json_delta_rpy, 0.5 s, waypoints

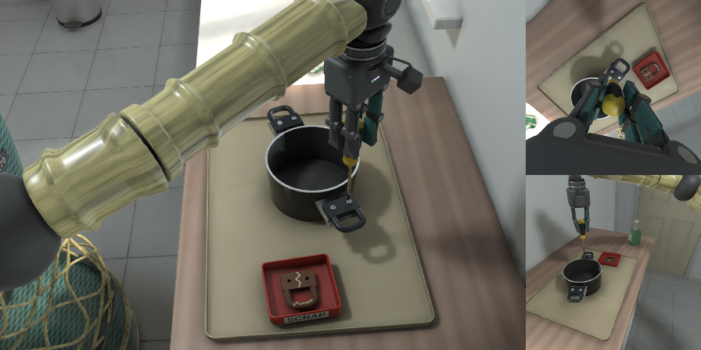R 858 -51 240, 0 -1 -100, -62 -78 0, 27. Camera 845 -688 836, -13 67 -73, 99 14 -5

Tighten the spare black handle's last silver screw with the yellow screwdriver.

{"arm": {"position": {"x": 2.9, "y": 1.0, "z": -0.4}, "rotation": {"roll": 0.0, "pitch": -0.1, "yaw": 58.1}, "grip": 0.16}}
